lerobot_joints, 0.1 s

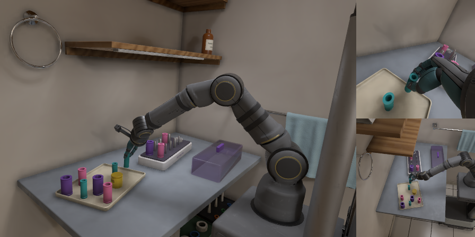R joints -22 37 -4 89 -59 37 137, 628 102 88, 43 22 -88, 45 -89 0, 16, tips 13 25 104, 18 53 105, 3 53 105. Torso joints 532. Base. Camera -79 692 466, 60 -77 -23, -78 -62 6
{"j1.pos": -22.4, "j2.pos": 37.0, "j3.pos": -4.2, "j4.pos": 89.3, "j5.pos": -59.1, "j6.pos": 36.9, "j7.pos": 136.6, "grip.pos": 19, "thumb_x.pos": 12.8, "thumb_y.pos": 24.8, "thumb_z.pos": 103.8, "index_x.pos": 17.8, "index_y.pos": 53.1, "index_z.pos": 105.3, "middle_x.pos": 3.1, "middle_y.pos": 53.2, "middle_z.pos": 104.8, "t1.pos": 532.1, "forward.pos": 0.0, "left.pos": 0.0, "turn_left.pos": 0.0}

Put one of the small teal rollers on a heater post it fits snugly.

{"j1.pos": -17.1, "j2.pos": 28.9, "j3.pos": -3.3, "j4.pos": 93.2, "j5.pos": -55.4, "j6.pos": 36.0, "j7.pos": 127.8, "grip.pos": 2, "thumb_x.pos": 13.2, "thumb_y.pos": 32.6, "thumb_z.pos": 101.6, "index_x.pos": 17.0, "index_y.pos": 47.2, "index_z.pos": 103.2, "middle_x.pos": 3.3, "middle_y.pos": 50.5, "middle_z.pos": 103.8, "t1.pos": 532.1, "forward.pos": 0.0, "left.pos": 0.1, "turn_left.pos": 0.0}
